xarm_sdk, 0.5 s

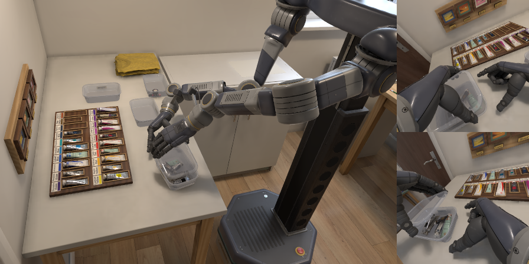R 579 -80 38, -9 82 -56, 99 11 0, 72, tips 15 -12 123, 15 106 124, 7 43 74, -10 40 66, -21 39 60. L 573 -12 97, 2 -26 -97, -100 -10 0, 96, tips 16 16 121, 22 -114 120, 4 -108 124, -12 -110 121, -27 -104 102. Base. Camera 792 748 804, -30 -72 -63, -94 32 9
right.set_servo_cartesian([578.8, -80.3, 38.2, -179.9, -56.0, 96.4])
right.set_gripper_position(633)
right.move_thumb(15.0, -11.8, 122.8)
right.move_index(15.0, 105.9, 123.5)
right.move_middle(6.5, 43.4, 73.8)
right.move_ring(-9.9, 39.9, 66.2)
right.move_little(-21.4, 39.2, 59.6)
left.set_servo_cartesian([573.2, -11.9, 97.3, 180.0, -15.1, -84.5])
left.set_gripper_position(850)
left.move_thumb(16.5, 16.3, 121.2)
left.move_index(21.7, -113.6, 120.2)
left.move_middle(4.3, -107.8, 124.1)
left.move_ring(-11.9, -110.0, 120.8)
left.move_little(-27.5, -104.2, 101.8)
base.move(0.0, 0.0, 0.0)

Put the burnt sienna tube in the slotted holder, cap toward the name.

right.set_servo_cartesian([578.6, -80.5, 105.2, -180.0, -56.0, 96.4])
right.set_gripper_position(634)
right.move_thumb(15.3, -12.6, 123.0)
right.move_index(15.2, 106.1, 123.4)
right.move_middle(6.5, 43.5, 73.9)
right.move_ring(-9.9, 40.0, 65.7)
right.move_little(-21.2, 39.3, 59.7)
left.set_servo_cartesian([573.2, -12.2, 118.0, 180.0, -15.1, -84.5])
left.move_thumb(9.9, -15.4, 124.2)
left.move_index(21.9, -86.5, 127.2)
left.move_middle(4.4, -95.6, 125.2)
left.move_ring(-10.9, -94.0, 124.5)
left.move_little(-27.4, -100.3, 103.7)
